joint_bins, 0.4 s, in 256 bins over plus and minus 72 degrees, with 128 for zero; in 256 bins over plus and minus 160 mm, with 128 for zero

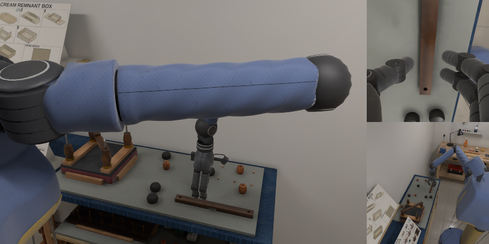R joints 101 69 -124 120 -67 -8 -41, 567 -458 93, -1 1 -100, -100 1 1, 40, tips 0 -32 177, 15 30 178, -15 30 178. Torso joints 844. Base. Camera -352 -666 801, 87 27 -41, 30 -95 1

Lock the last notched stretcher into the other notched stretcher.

120 127 129 125 134 123 126 57 128 131 128 128 125 128 128 125 128 126 128 128 128
